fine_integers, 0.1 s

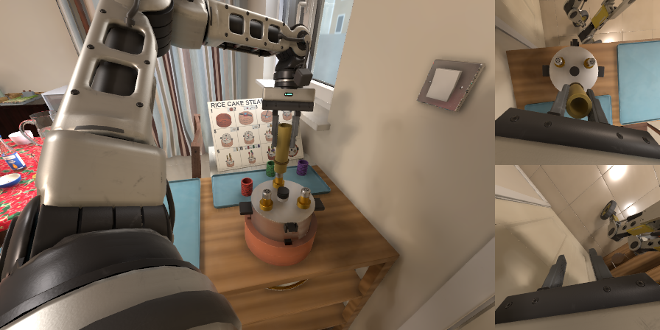R 211 -431 194, 0 0 -100, -66 75 0, 44. L 408 374 282, -20 -22 -96, -74 67 0, 31. Base. Head 55 33. Camera 91 73 490, 48 69 -54, 82 -57 0
21062,-43139,19439,11069,-29364,-37,4421,40794,37434,28199,11596,-26152,1687,3111,0,0,0,9594,5680

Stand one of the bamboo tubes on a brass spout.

21073,-43125,19445,11068,-29364,-36,4421,41132,37924,28094,11594,-26162,1682,2109,2,-3,-1,9590,5680
